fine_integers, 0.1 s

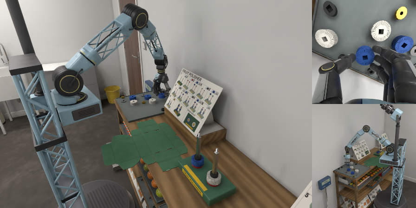R 766 164 80, 0 -1 -100, -29 96 -1, 52, tips 0 -35 176, 30 31 177, 0 40 178, -30 30 177. Base. Camera -86 -1053 740, 48 75 -45, 83 -56 -5
76569,16434,8032,4633,-31052,94,5173,0,-3536,17554,3034,3100,17700,0,3967,17839,-3034,3017,17711,0,0,0

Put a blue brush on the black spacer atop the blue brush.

74204,13063,11514,3954,-31143,95,3694,0,-2779,17386,3034,2986,17697,0,2771,17639,-3034,2864,17715,6,-3,4
